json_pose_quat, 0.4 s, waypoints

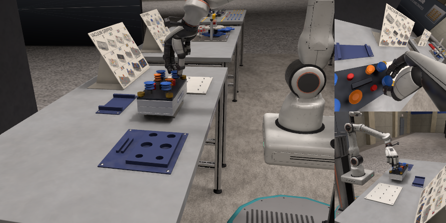R 534 -64 133, 1 0 -100, 63 -77 0, 37, tips 21 37 176, 34 95 178, 8 95 178, -14 61 79, -31 59 72. Base. Camera 251 1203 468, 23 -90 -37, -97 -23 -4
{"arm": {"position": [0.534, -0.064, 0.133], "rotation": [0.001, -0.942, -0.336, -0.005], "gripper": 0.037, "thumb": [0.021, 0.037, 0.176], "index": [0.034, 0.095, 0.178], "middle": [0.008, 0.095, 0.178], "ring": [-0.014, 0.061, 0.079], "little": [-0.031, 0.059, 0.072]}, "base": [0.000, 0.000, 0.000]}

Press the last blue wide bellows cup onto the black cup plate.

{"arm": {"position": [0.534, -0.065, 0.153], "rotation": [0.001, -0.942, -0.336, -0.004], "gripper": 0.041, "thumb": [0.021, 0.033, 0.176], "index": [0.034, 0.099, 0.178], "middle": [0.008, 0.099, 0.178], "ring": [-0.014, 0.059, 0.085], "little": [-0.031, 0.057, 0.077]}}
